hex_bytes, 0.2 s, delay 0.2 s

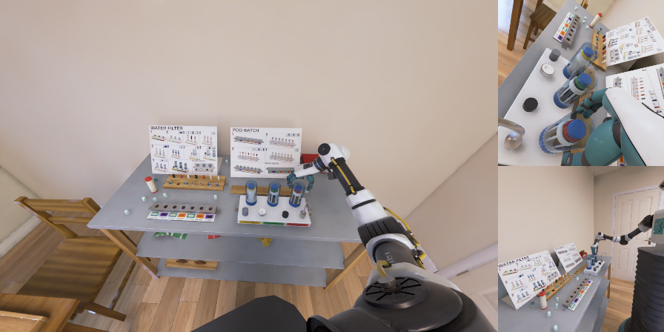R 232 571 526, 1 100 0, -96 1 26, 63, tips 15 8 125, 24 85 125, 6 85 126, -10 41 61, -22 40 55. Base. Head -22 40. Camera 723, 0 64 76, 100 0 0

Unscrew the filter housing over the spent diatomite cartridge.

7FE8048047FA7F1C165E780080080080080080080080080080180180D7FB800810800800800800800
